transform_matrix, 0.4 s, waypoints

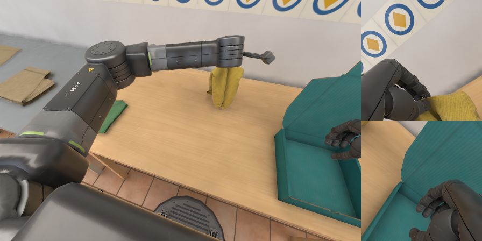R 377 -317 202, 0 0 -100, 100 0 0, 26, tips 15 26 124, 21 68 125, 4 67 126, -13 67 122, -28 70 109. L 649 4 252, 47 0 -88, -88 0 -47, 0, tips 14 -39 125, 20 -53 126, 4 -52 126, -13 -47 122, -28 -49 109. Base. Head 18 51. Camera 87 22 565, 56 20 -80, 32 -95 -2
right matrix: -0.001 1.000 -0.004 0.377 1.000 0.001 -0.003 -0.317 -0.003 -0.004 -1.000 0.202; gripper: 0.026; thumb: 0.015 0.026 0.124; index: 0.021 0.068 0.125; middle: 0.004 0.067 0.126; ring: -0.013 0.067 0.122; little: -0.028 0.070 0.109
left matrix: -0.003 -0.883 0.470 0.649 -1.000 0.002 -0.003 0.004 0.001 -0.470 -0.883 0.252; gripper: 0.000; thumb: 0.014 -0.039 0.125; index: 0.020 -0.053 0.126; middle: 0.004 -0.052 0.126; ring: -0.013 -0.047 0.122; little: -0.028 -0.049 0.109
base: 0.000 0.000 0.000
head: 0.322 0.888

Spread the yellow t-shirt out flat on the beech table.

right middle: 0.004 0.068 0.126; little: -0.028 0.069 0.109
left matrix: -0.003 -0.882 0.470 0.643 -1.000 0.002 -0.002 0.004 0.001 -0.470 -0.882 0.249; thumb: 0.019 -0.073 0.108; index: 0.019 -0.033 0.117; middle: 0.005 -0.041 0.120
